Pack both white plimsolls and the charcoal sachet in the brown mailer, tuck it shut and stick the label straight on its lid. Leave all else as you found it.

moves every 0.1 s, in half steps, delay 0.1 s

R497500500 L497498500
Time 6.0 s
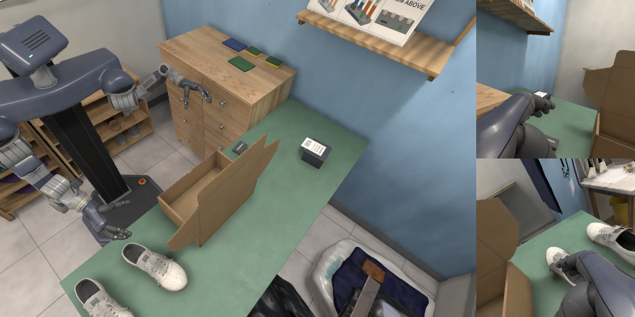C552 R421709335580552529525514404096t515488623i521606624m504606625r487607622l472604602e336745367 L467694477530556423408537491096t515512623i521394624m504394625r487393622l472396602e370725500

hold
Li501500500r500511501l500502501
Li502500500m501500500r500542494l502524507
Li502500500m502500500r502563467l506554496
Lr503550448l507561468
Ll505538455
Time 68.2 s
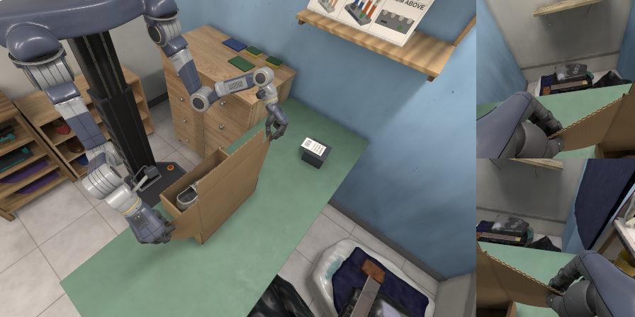C552 R465677317531592525550506414000t515540624i522551626m504553625r487548622l472549610e398676377 L549677414481592465407494537000t512463624i521451625m503450625r490457556l478458551e474674462

R488500545509536502500 L455498504502464510500
R491500545510534501500i497480491r501499500 L453498500501464508500
R494500545510534501500 L454500498501464508500
R495500546507536501500 L454500495499466510500
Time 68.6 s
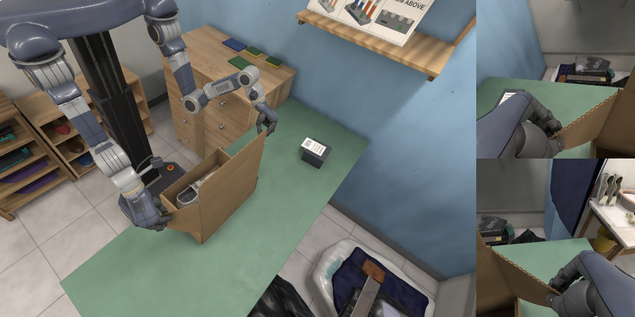C552 R462677325537591520524512404000t516540624i522552626m504553625r487547621l472549610e397680385 L540678416486591461401489509000t513463624i521450625m503451625r490457556l478458551e466679462

R500502547508536499500 L454500492498466509500
R502504547510536498500 L454502490496464507500
R504504545508536496500 L455502488496464507500
R507504545508534496500 L456504487495466509500t502473488
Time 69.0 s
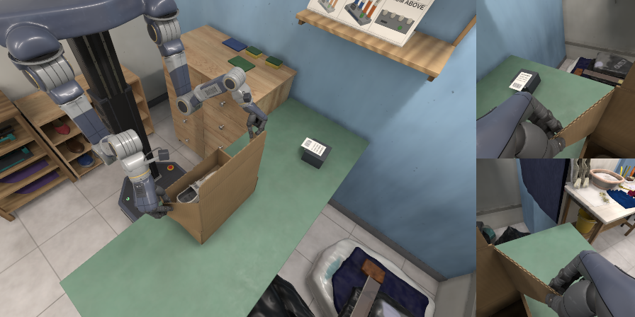C552 R462678334543589514496517402000t516540624i521553626m504552624r488546621l472549610e397681390 L531678415493589456403483482000t514463624i521450625m503451624r490457556l478458551e460681462

R509506545508534496500 L456504484494466508500
R511508546508534494500 L456506481492466506500
R512510547508534491500 L457508479491466508500
R508514546505530488500 L456514484488470505500
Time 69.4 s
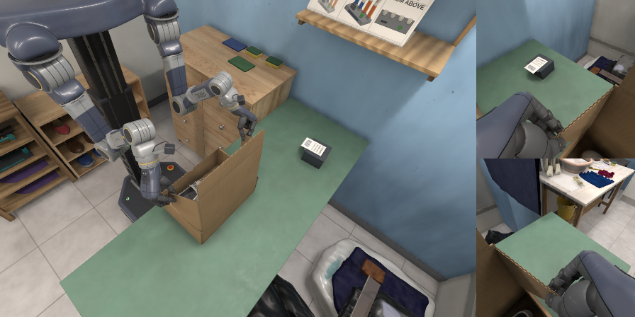C552 R463679342549587505470523407000t516539624i521553626m504552624r488546621l472549610e397682395 L523679412502587451413478457000t514463624i521449626m503451625r490457556l478458551e454682462

R501522545500524484500 L454522492484476497500
R488534545493516481500i498480491m500495498 L454534505479484490500
R475546542485506477500 L453546518477494483500t500473488
R467556535479498475500 L457554526478502476500
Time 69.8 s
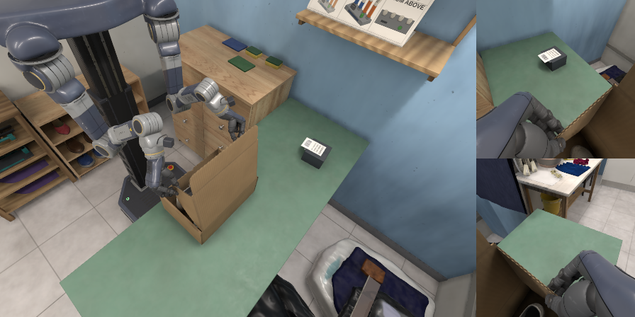C552 R463682351559580492455525414000t516539624i521553626m504552624r488546621l472549610e390686401 L515683411517580443422475442000t514464624i521449626m503451625r490457556l478458551e446686470

R466562531475492474500 L461560527478508473500
R468562525475490477500 L470562527481512473500
R472560518476488479500 L475560526484514473500
R478552513479488485500 L480552520487512478500
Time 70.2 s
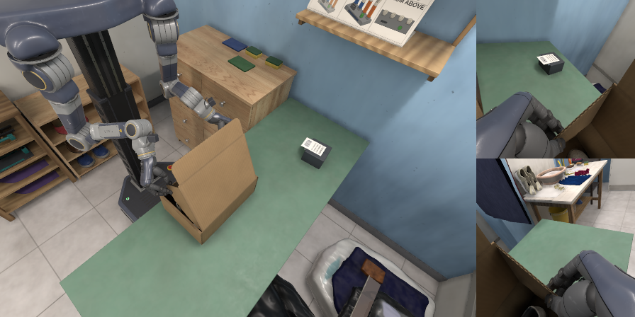C552 R455693356573566479460516410000t516539624i522553626m504552624r488546621l472549610e360688410 L509693418531566431417484447000t513464624i521449626m503451625r490457556l478458551e433687499

R485540511485490490500 L485540511492510485500
R494526508492492494500 L489526504496508492500
L493514499498506499500
R502506504t500525489i497480490m501497498r500501500 L494508498
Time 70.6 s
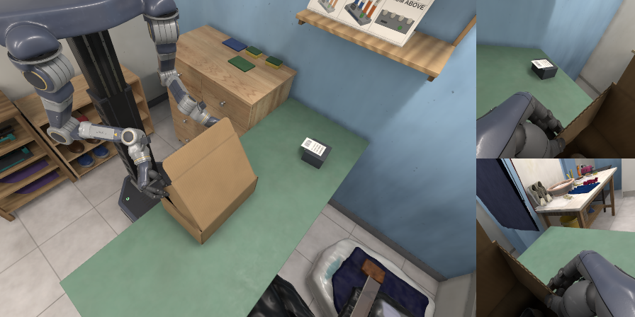C552 R452701358579556475466508406000t517539624i522553626m504551624r488546621l472549610e346684413 L506700421537556426413493452000t513464624i521449626m503451625r490457556l478458551e427683514

hold
hold
Rt501513495i500489496m500498499 Lt499473488
R499504504t501500500i501500500m499500500
Rt501498500i501501500m500501500r500501500l500502500
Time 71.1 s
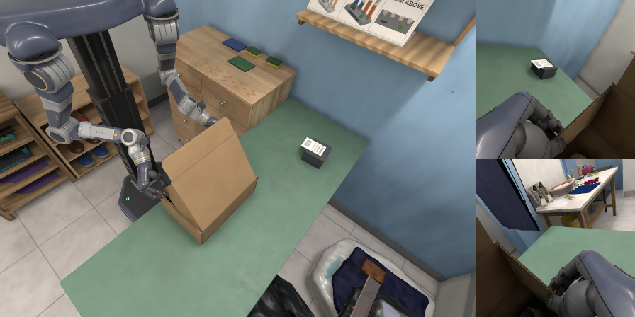C552 R452701358580555476466507406000t516539624i521553626m504552624r488547621l472549610e345684413 L506701421537555425413493452000t513464624i521449626m503451625r490457556l478458551e427683514

R499504504t500497500i500502500m500503500r500503500l500503500
R492502509t500497500i500503500m500504500r500504500l500504500
R481500516t499493500i500510499m500508500r500508500l500512501
R467498517499498502500t499485500i500518498m500515501r500518501l500518500
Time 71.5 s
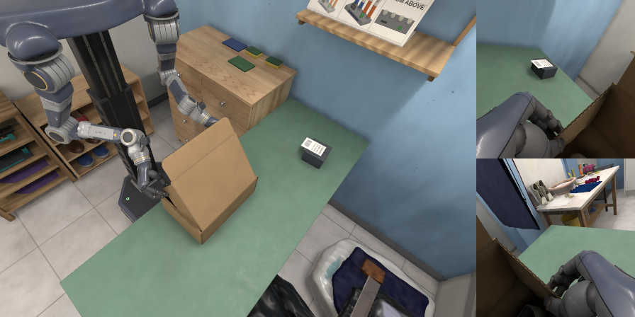C552 R451701359580556477467508406006t516535624i522557627m504555624r488549621l472552610e344684414 L506701421537555425413493452000t513464624i521449626m503451625r490457556l478458551e427683514

R456496512498494506500t499478500i499523498m500521501r500527501l500524500
R448492490495486512500t499474500i499524499m500522501r500530501l500525500
R443488465491480516500t500476500i499521500m500523500r500523501l500523498
R442486451490476521500t500486500m500517500r500516500l501514497e452472501
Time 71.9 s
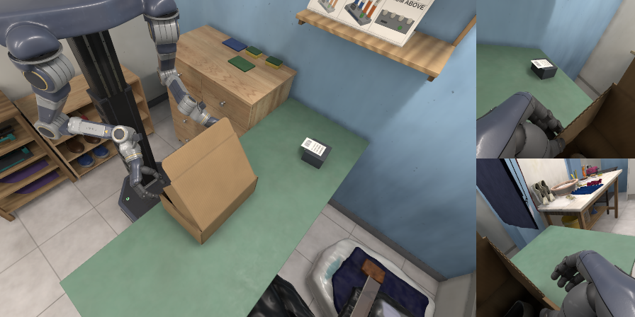C552 R442701361578559480472505404051t515513624i521581625m504577626r488577622l472579611e335680416 L506701422536555425413493452000t513464624i521449626m503451625r490457556l478458551e427683514

R447480448491474523500r500510499l501509497e460476485
R472462450489474522500i500501500e488494471
R501446456488474524500e521518460 Lt498473488i498516493
R528434461488474524500e566542459
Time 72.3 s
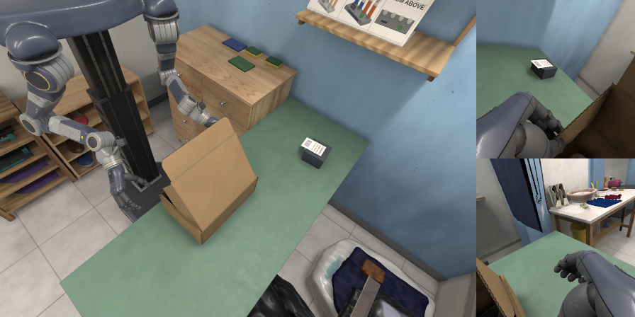C552 R432695349569572490494493400080t515499624i521594625m504594626r488595622l473594607e329677411 L506701421537555425413493452000t513464624i521449626m503451625r490457556l478458551e427683514

R541428467489474522500e613556475 Li497514494m502510494
R539438475492478519500e629552496 Lt495472487i494511495m502508495
R528452482493484515500e629536512 L497502497
R524458484494486513500 Li495513495m500508496
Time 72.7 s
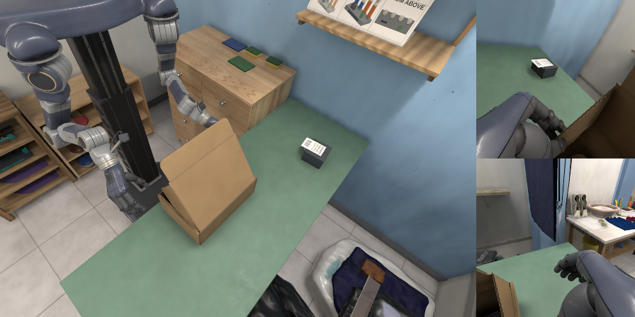C552 R439682343559580496512487402080t515499624i521594625m504594626r488595622l473595607e348686408 L506701421536556425413492452000t516465624i525450626m506452624r490457556l478458551e427683514

R524458484494486513500e670506544
R527458484493484515500e678484538
R530456483493484515500e661466514
R530450481493484515500e637458487
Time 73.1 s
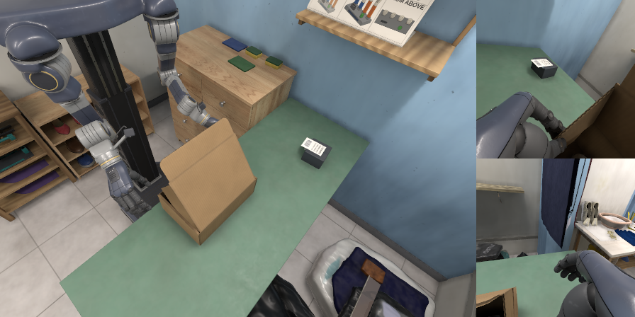C552 R445673340551586499524485404080t515499624i521594625m504594626r488595622l473595607e384687415 L506701421536556425412492452000t515464624i523450626m508450625r490457556l478458551e427683514

R535442480490480518500e624448468
R545434483489476522500e611440458
R556440508489474522500
R561454539489474522500
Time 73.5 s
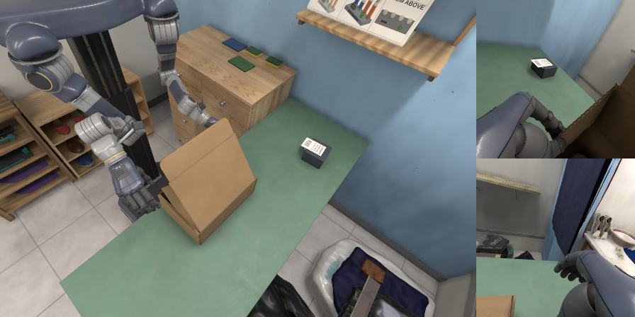C552 R454660336536593500543484411080t515499624i521594625m504594626r488595622l473595607e416673408 L506701421536556425412492452000t515464624i523450626m508451625r490457556l478458551e427683514

R564466564489474522500
R566474580489472522500
R570478585489472522500
R568480584490474521500
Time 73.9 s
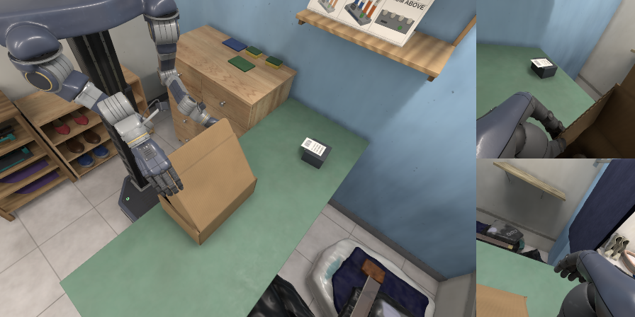C552 R469653350519598498563486424080t515499624i521594625m504594626r488595622l473595607e422668411 L506701421536556425412492452000t515464624i523450626m508450625r490457556l478458551e427683514

R568486581493480518500e522476529
R568496581494484513500e516480534
R566508582496490507500
R565518581
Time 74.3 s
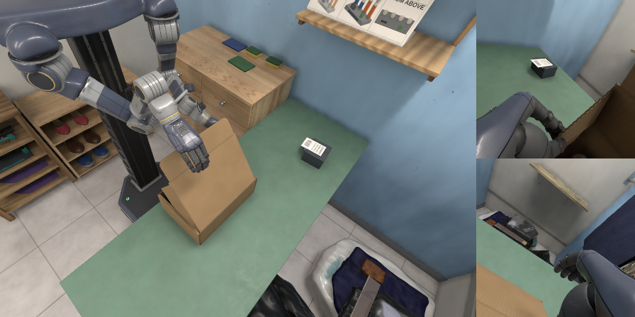C552 R482651366508600495574491434080t515499624i521594625m504594626r488595622l473595607e425664416 L506701421536556425412492452000t515464624i523450626m508450625r490457556l478458551e427683514

R557524575500498500500
R546528570
R519530558
R491532542 Lt497472488
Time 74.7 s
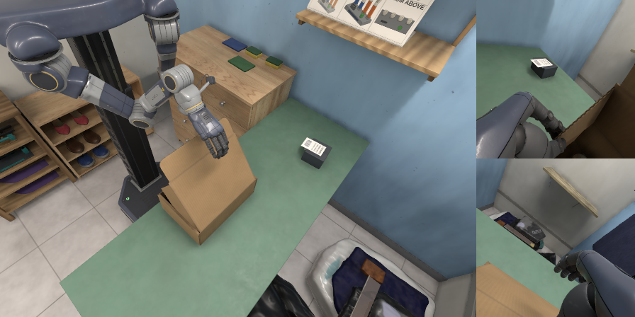C552 R496657385506600494576492435080t515499624i521594625m504594626r488595622l473595607e422665423 L506701421536556425412492452000t515465624i523450626m508451625r490457556l478458551e427683514

R475538529
R472544524502500501500
R477552517505500504500
R485560511506500508500t502496499 Lt500472487i497512495m497510494
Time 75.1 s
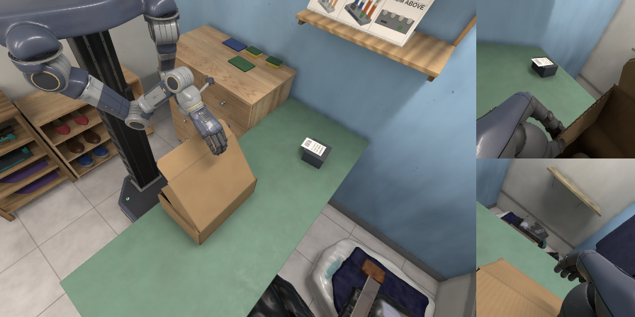C552 R492663390506600495576492435077t514502625i521594625m504594626r488595622l473595607e417670424 L506703421536557426412492452000t513465624i523450626m508450625r490457556l478458551e427683514

R494562500506500508500t503495499
R502562494508500509500
R509560486512500513500t504495500
R516554482513500516500e519486496
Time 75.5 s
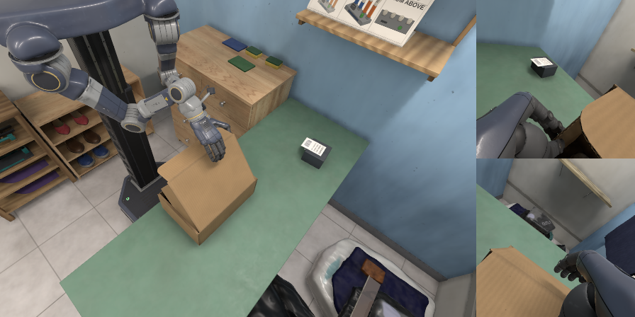C552 R492677391498600502576502435081t514498624i521594625m504594626r488595622l473595607e414672423 L506702421536556425412492452000t512464624i523450626m506451625r490457556l478458551e427683514

R516542482511500515500 Lt502472488m500509495
R513530485509500511500
R506518490t502504501
Rt502505501 Lm497511494
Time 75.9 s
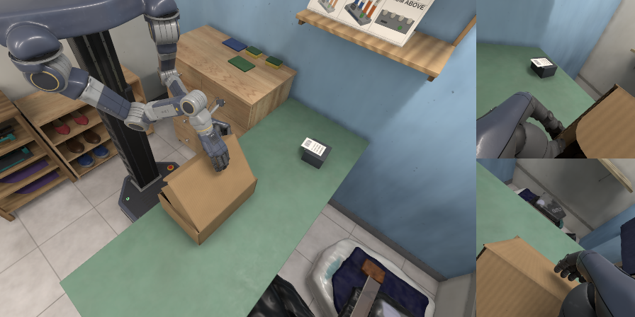C552 R495683388488599510575516436086t515494623i521594625m504594626r488595622l473595607e419669422 L506702421536556425412492452000t514465624i523450626m508450625r490457556l478458551e427683514

Rt502507501
Rt502508502
Rt502509502
Rt502510502
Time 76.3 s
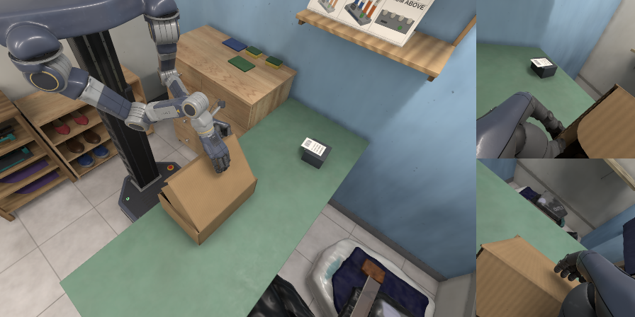C552 R496684388488599510575516436086t515494624i521594625m504594626r488595622l473595607e419669422 L506702421536556425412492452000t514465624i523450626m508450625r490457556l478458551e427683514

Rt502511502 Lt500485495i499506498m498506497
R494504498t502511501 L493498502t501500500i500499500m500501500
Rt501511501 Lt500501500i500499500m500498500
Rt501511501 Lt500503500i500496501m501497500
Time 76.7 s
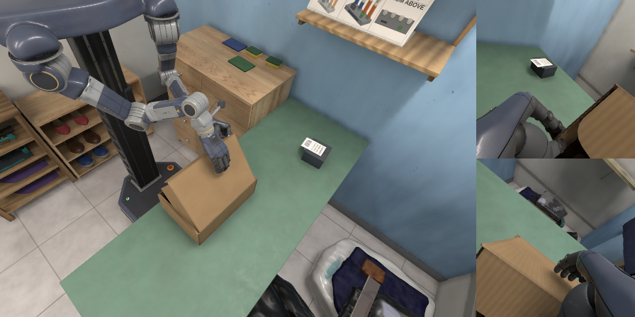C552 R495684388488599510575516436083t516497624i521594625m504594626r488595622l473595607e419669422 L506702421536556425412492453001t514465624i523449626m508450625r490457556l478458551e427683514

R497504497 L490500505t499503499i500495500m501496499
R498504496 L483502514t500507500i500488500m501488500r500501502l500501501
L475502526t501514500i500478497m500482500r500500504l500502505
L472500536t501520500i500472496m499478500r500501503l501502505
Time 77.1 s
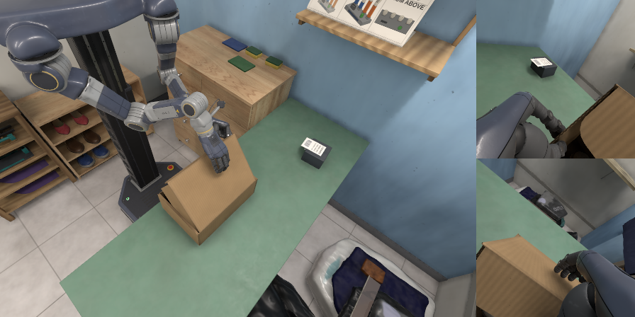C552 R495684388488599510575516436080t516499624i521594625m504594626r488595622l473595607e418669422 L504701422535556425412492454010t514470624i523445627m509444625r490457556l478459551e426682517

Rt500509501 L488498545t501514500i501481499m499483500r500502506l501502504
L519492555t500505500i501492501r500502505l501500504
R494506498498502499500t500509501 L542488562m498496500r500501505e490478531
R489514501495504493500 L554486564r500500502l500500503e498482527
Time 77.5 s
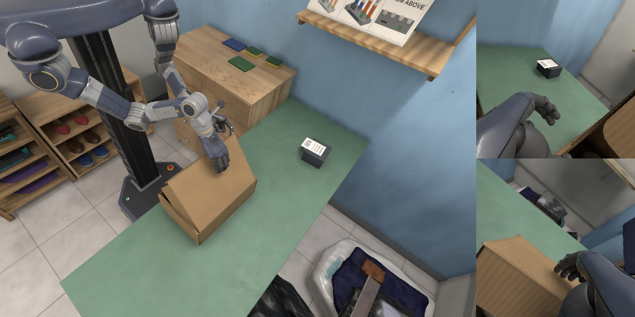C552 R495684388488599510575516436080t516499624i521594625m504594626r488595622l473595607e418669422 L503701432535556425412492453052t515487624i523419625m508421625r490460563l479461557e422676525

R481524504489504488500 L550488555i500501500r500500502e502486520
R470536511486504483500 L536490538r500500501e504492514
R464544514481502479500 L519492521
R466548516477502475500 L506496508
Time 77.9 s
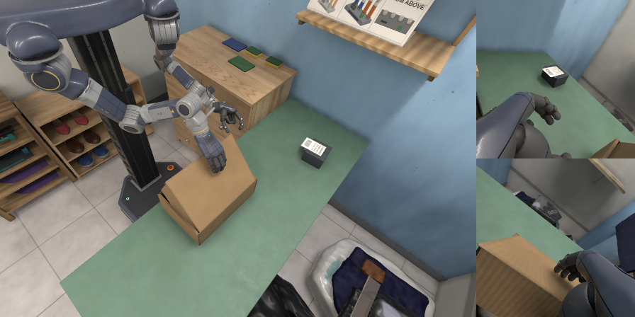C552 R492689390496600504574506433079t516500625i521594625m504594626r488595622l473595607e409676423 L514698444534556424412492454051t515486624i524420625m506420625r490460566l479461560e422673530

R469550515477500475500t498507500
R473552514477500475500t498506500
R477552512477500475500t497505500
R479548509480500478500
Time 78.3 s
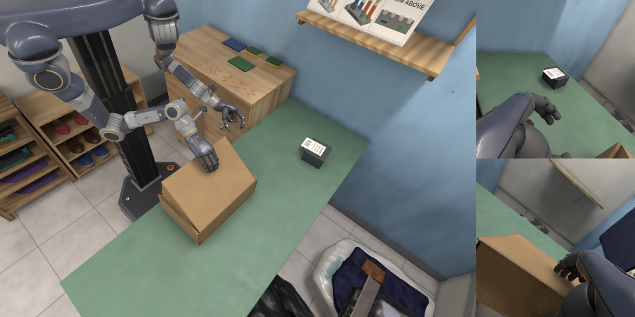C552 R486699394514598487573481434078t517501625i521594625m504594626r488595622l473595607e388685419 L515698445534556425412492454050t515486624i524421625m506420625r490460566l479461560e422673530

R484544507483500480500t497505500
R486538504486500483500t496504500m500500499
R489532501488500487500
R493524499492500491500t497503501
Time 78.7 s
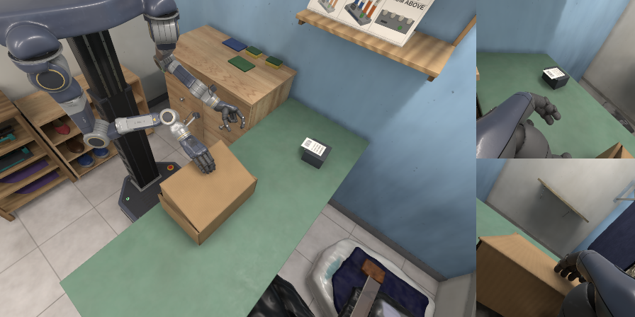C552 R483708397529592474568461438079t516501624i521595625m504595625r488595622l473595607e373688412 L515698445535556425412492454050t515486624i524421625m506420625r490460566l479461560e422673530

R495516496494500495500t497503501m500499500
hold
Ri500499501
hold
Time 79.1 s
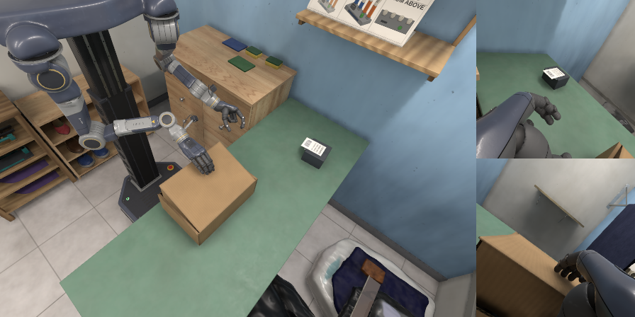C552 R483711397533590471567456440081t515499625i521595626m504595625r488595622l473595607e372688411 L515698445535556425412492454050t515486624i524421625m506420625r490460566l479461560e422673530

Ri500498501
Rt499503500i501500500r500497500l500499500
Rt500507501i500497500m500497501r500495500l500497501
L497500497
hold
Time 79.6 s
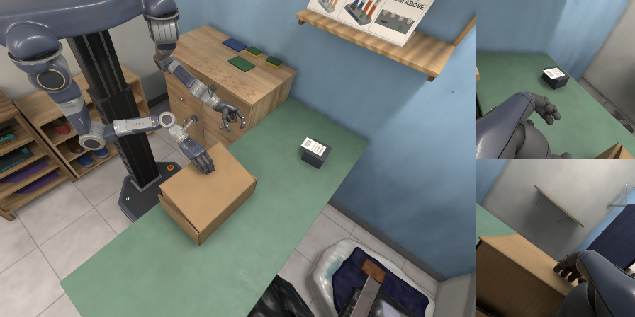C552 R483711397533590471567456440080t515499625i521594626m504594625r488591622l473590609e372688411 L515698445535556425412492454050t515486624i524421625m506420625r490460566l479461560e422673530

hold
Rm500499500
hold
Rt500506501i500499501l499502499 L501500498t500504500i500496500m500496500
R494502498t500502500i500499500l500501500 L511498499507500498500t500513500i500487500m500487500
R489504501t500499500i500501500m500501500r500501500 L524496499514500496500t500521500i500479500m500480500
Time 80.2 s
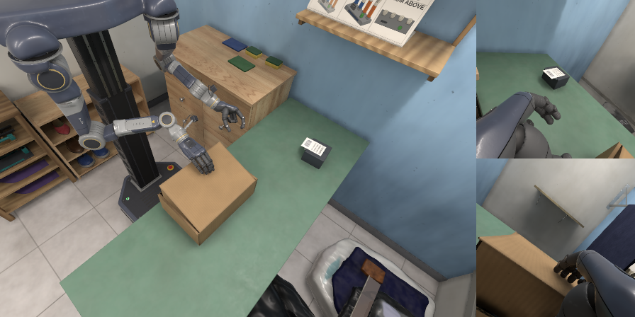C552 R483711398533590471567456440081t516499625i521594626m504594625r488590622l473588609e372688411 L516698445535557426412493453060t515490624i524415625m506415625r490460566l479461560e423674529

R484506507t500498500i500502500m500502500r500503500l500503499 L543494499522498492500t501522498i500479499m500479500
R477506515t499498500i500503500m500503500r500504500l500503499 L560494501530496489500m500486500
R472508521503502503500t499498500i500502500m500502500r500503500l500503499 L567492502534496487500t500506499
R468510525505500504500t500499500 L567490502534496487500t500502500
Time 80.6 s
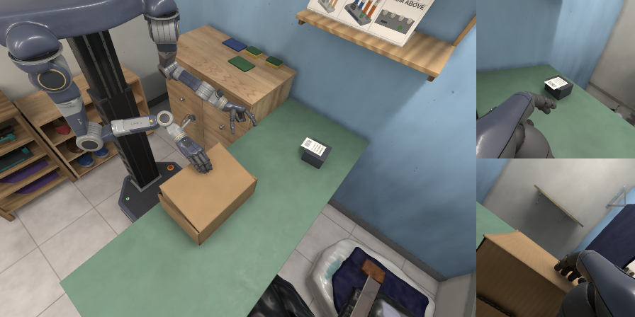C552 R479712401532590471567457439090t515495625i521600625m504600625r488596622l473592608e369689409 L528698446540569440413510452096t515512623i524394624m506394625r490460566l479461560e429681518

R467516527505500504500 L567492502536496488500
R467520527505500507500 L568492500536496488500
R472524524505500507500i500497501m500497501 L574492500533496489500
R479528519505500507500 L579494499532496487500
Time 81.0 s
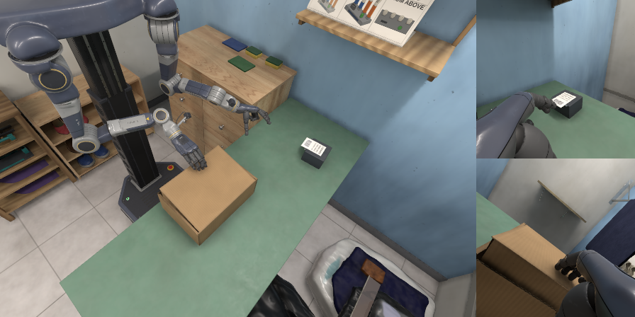C552 R472716406529592474569461438091t515495625i521601625m504601625r488596622l473593608e366688406 L545697446548579460415529455096t515512623i524394624m506394625r490460566l479461560e433688495

R484528513506500505500 L591494498527496489500
R488526508506500505500m500496500 L600492496525496489500
R493520505i499498500 L603492496523498491500
Rm500496500 L598492499523502491500
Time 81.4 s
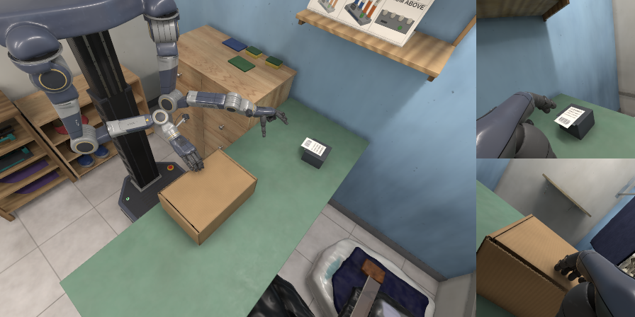C552 R470722408526594477570465437089t516495625i521598626m504599626r488595622l473593608e365688406 L566696446553582477418542461096t515512623i524394624m506394625r490460566l479461560e443685464

R503486497 L582496509524510494500
R505464491 L564502517524518494500
R505442475502494501500i501502500m500502500r500505500l500505498 L553508524522524495500
R505430457502486501500t500499500i501503500m500504500l499507497 L546510526523528498500
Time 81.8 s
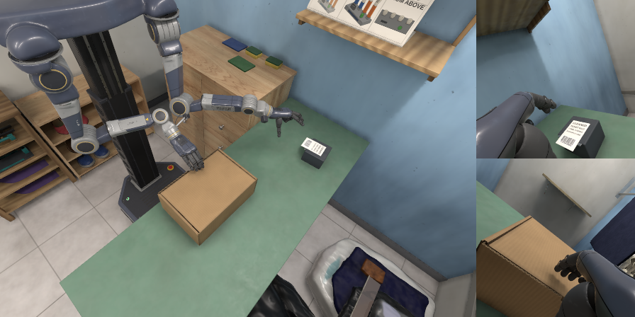C552 R471715406525594478571466438087t516495625i520598626m504596626r488597622l473594607e365688406 L582698449553584485416550480096t515512623i524394624m506394625r490460566l479461560e456681460

R499428436500478503500 L543510526524528499500
R493432421502472504500 L542512525524528499500
R490432413502468504500r500501500 L541514526524530499500
R487436410500466503500 L541514526523530498500
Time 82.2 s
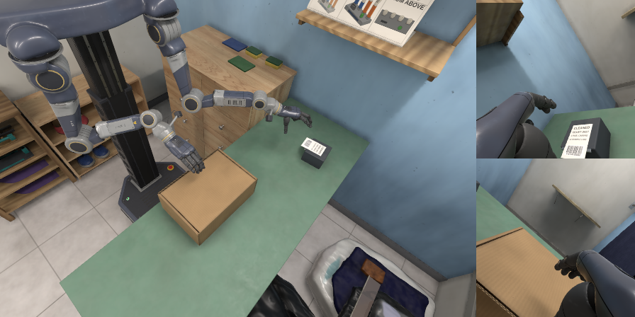C552 R471702392526595484581469451091t515494625i521600626m504600626r488600622l472600605e362688406 L590700453550586489414550504096t515512623i524394624m506394625r490460566l479461560e464681466

R484446408500468503500l500501500 L542514528523528498500
R482456404502470504500 L542514528524528499500
R480468399502470504500 L541514526524530499500
R479474398500470503500e608492518 L539514525523528501500
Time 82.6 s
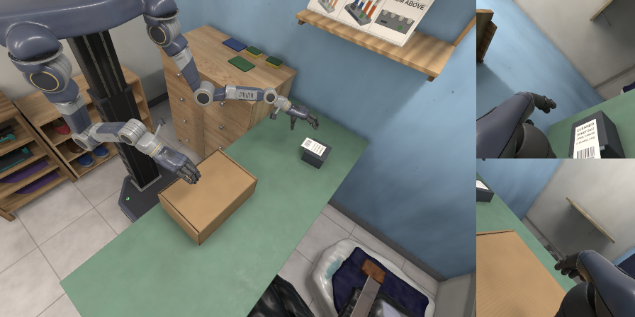C552 R468691371526596491591472471091t515494625i521600626m504600626r488601622l472599605e368689410 L600704459548588494418547532096t515512623i524394624m506394625r490460566l479461560e476677476

R477476397500470503500e628480498 L533512523520524501500
R476478398502470501500e633468466 L525508516516518500500
R476478396500472503500 L512504510508510499500
R476478401500474503500 L502498504504504498500
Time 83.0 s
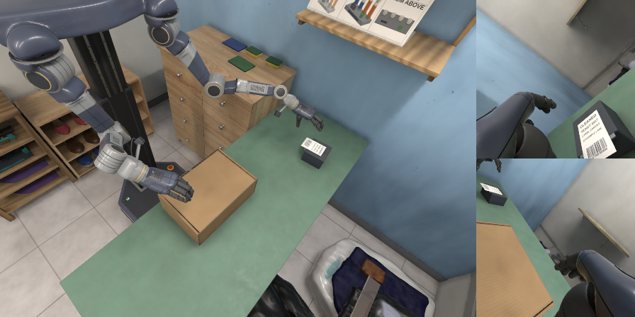C552 R463685346525597499597475494091t515494625i521600626m504600626r488601622l472599605e400682405 L608707463547588499425541551096t515512623i524394624m506394625r490460566l479461560e488670483

R479480422500480503500 L497496500501502498500
R484486450499486502500
R491492477
hold
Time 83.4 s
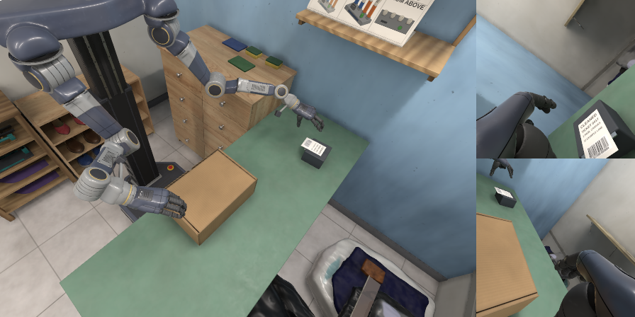C552 R460682333524597501597476505091t515494625i521600626m504600626r488601622l472599605e409676393 L608707463547588499425541552096t515512623i524394624m506394625r490460566l479461560e488669483

R497500500
R497500500500500500500
hold
hold
hold
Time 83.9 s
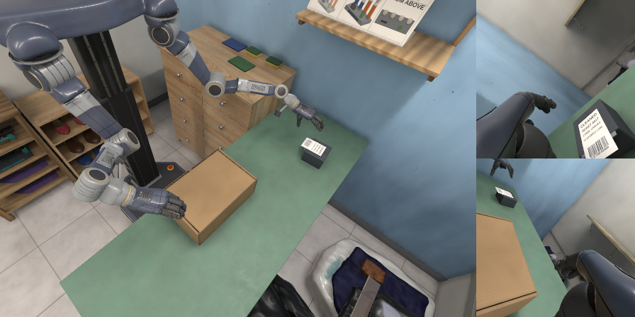C552 R460682333524597501597476505091t515494625i521600626m504600626r488601622l472599605e409676393 L608707463547588499425541552096t515512623i524394624m506394625r490460566l479461560e488669483

R497500500
L496494502
hold
hold
L496498499
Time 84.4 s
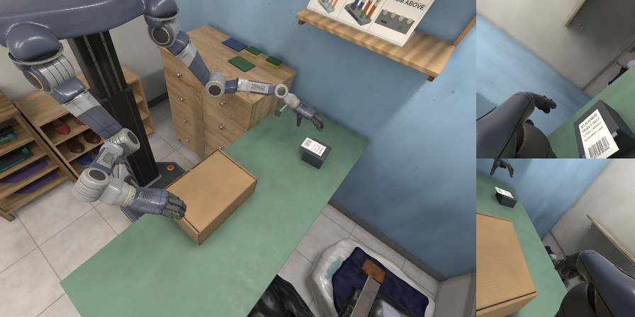C552 R460682333524597501597476505091t515494625i521600626m504600626r488601622l472599605e409676393 L608706463547588499425541552096t515512623i524394624m506394625r490460566l479461560e488670483

hold
R496504499 L497502500
R496516499e504514498 L497514500e503514497
R497532500e506532500 L497530500e503532497
R499546502e502542501 L497546497e503540497
R497550500e496544502 L498550499e504538498
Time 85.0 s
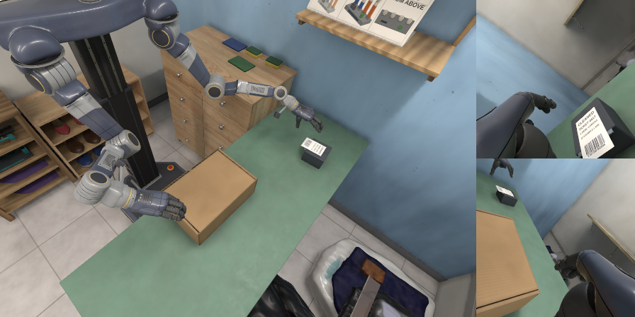C552 R460688333524597501597476505091t515494625i521600626m504600626r488601622l472599605e409682393 L608712463547588499425541552096t515512623i524394624m506394625r490460566l479461560e488676483

R497546500e497542500 L497542500e503538500
R497540500e501540498 L496536502e503538500
R497534500e504536498 L496532502e503538500
R497522500e508532494 L497522500e503536500
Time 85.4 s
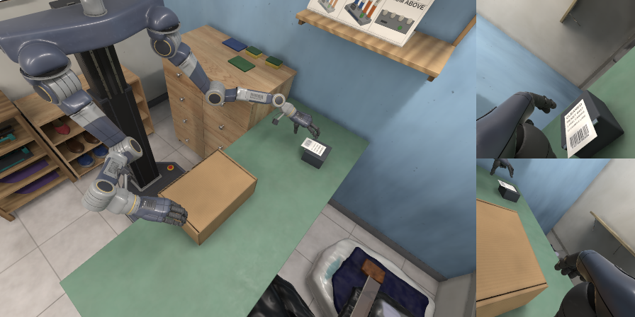C552 R460698333524597501597476505091t515494625i521600626m504600626r488601622l472599605e409691393 L608722463547588499425541552096t515512623i524394624m506394625r490460566l479461560e488685483

hold
hold
hold
hold
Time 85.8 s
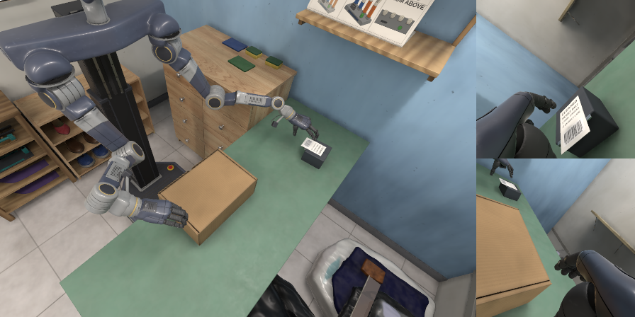C552 R460700333524597501597476505091t515494625i521600626m504600626r488601622l472599605e409693393 L608724463547588499425541552096t515512623i524394624m506394625r490460566l479461560e488687483

hold
Lt501493501i498491496m498491498
Lt502488502
Lt503477504m498493499
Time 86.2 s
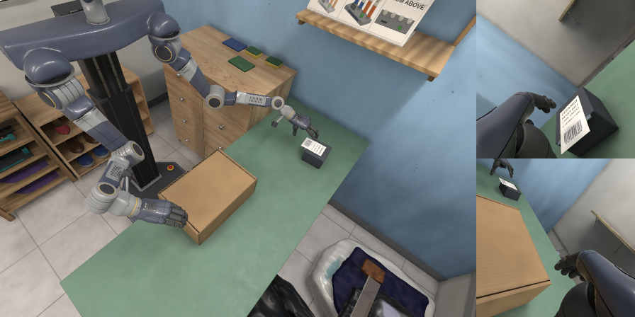C552 R460700333524597501597476505091t515494625i521600626m504600626r488601622l472599605e409693393 L608724463547588499425541552096t515511623i523392623m506392625r490460566l479461560e488687483

Lt502474504m499497500
Lt502478502
Lt502479499m500499500
Lt502482498
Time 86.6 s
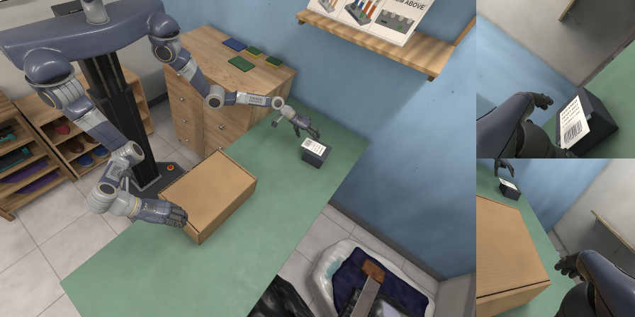C552 R460700333524597501597476505091t515494625i521600626m504600626r488601622l472599605e409693393 L608724463547588499425541552081t519481628i522385620m504384624r490460566l479461560e488687483

Lt502487498
Lt501491498
hold
hold
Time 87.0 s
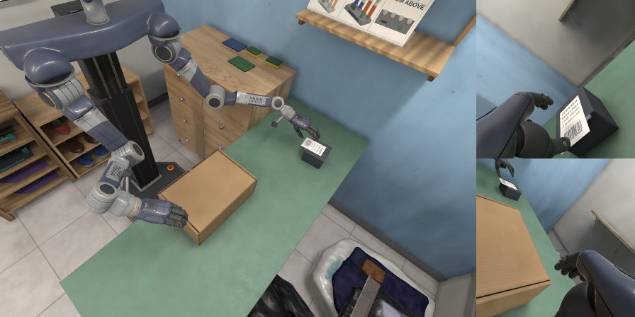C552 R460700333524597501597476505091t515494625i521600626m504600626r488601622l472599605e409693393 L608724463547588499425541552065t521465626i522385620m504383624r490460566l479461560e488687483

L496508502
L492522504
L490536505500498500500t500499499
L493540502
